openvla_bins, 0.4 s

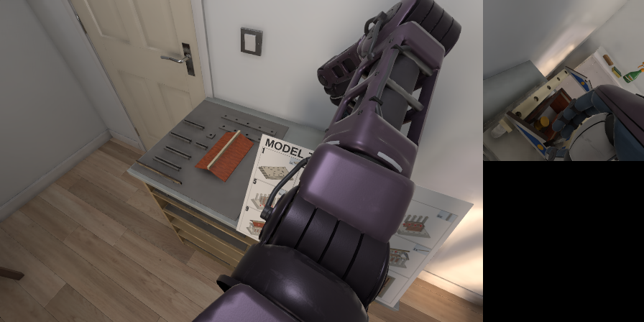R 336 -99 668, 1 67 74, 94 25 -23, 18, tips 13 24 104, 20 54 105, 6 55 105, -9 33 55, -18 33 50. Base. Head -56 50. Camera 614, 0 -64 -77

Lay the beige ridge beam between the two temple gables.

108 120 125 130 91 86 57 128 128 128 128 128 128 128 128 128 128 128 128 128 128 128 128 128 128 128 128
